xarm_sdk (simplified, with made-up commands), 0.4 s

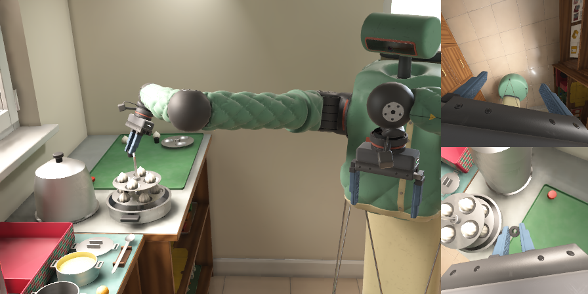R 374 -854 157, 47 -17 -87, -35 -94 0, 20. L 685 132 323, 0 0 -100, 0 -100 0, 110. Base. Camera 1647 388 830, -77 -52 -36, -54 84 -5
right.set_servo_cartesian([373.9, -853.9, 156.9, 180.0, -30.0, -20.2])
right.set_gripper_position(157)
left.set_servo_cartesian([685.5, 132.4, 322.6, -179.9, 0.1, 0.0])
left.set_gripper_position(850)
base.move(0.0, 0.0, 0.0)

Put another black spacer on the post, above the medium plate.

right.set_servo_cartesian([412.4, -801.9, 227.1, 180.1, -30.0, -20.2])
right.set_gripper_position(0)
left.set_servo_cartesian([685.5, 132.3, 322.5, -179.9, 0.1, 0.0])
